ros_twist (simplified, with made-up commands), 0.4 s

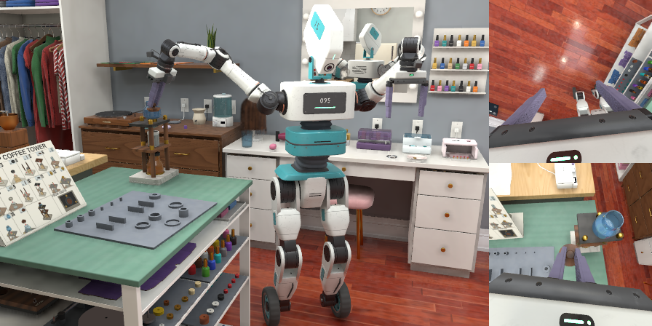R 68 -763 389, -29 -32 -90, -72 69 -1, 21. L 497 196 375, 0 0 -100, 0 -100 0, 128. Base. Camera 2146 -770 654, -95 19 -25, 20 98 0

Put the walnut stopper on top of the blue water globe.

right_twist: {linear: {x: -0.203, y: -0.008, z: 0.099}, angular: {x: -0.01, y: 0.00, z: -0.70}}
right_gripper: {position: 0.015}
left_twist: {linear: {x: 0.000, y: 0.000, z: 0.000}, angular: {x: 0.00, y: 0.00, z: 0.00}}
left_gripper: {position: 0.128}
cmd_vel: {linear: {x: 0.000, y: 0.000}, angular: {z: 0.000}}
